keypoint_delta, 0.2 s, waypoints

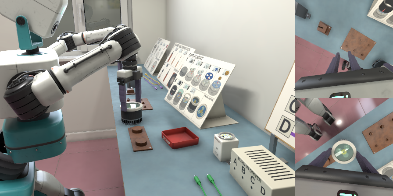R -80 383 1084, 0 100 0, 53 0 85, 101. L -135 331 1365, 0 100 0, 73 0 -68, 34. Base. Camera 1243, -1 31 95, 100 2 0

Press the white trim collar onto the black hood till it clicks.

R499511501508499508496500488 L501501501501500499501500499 B500500500
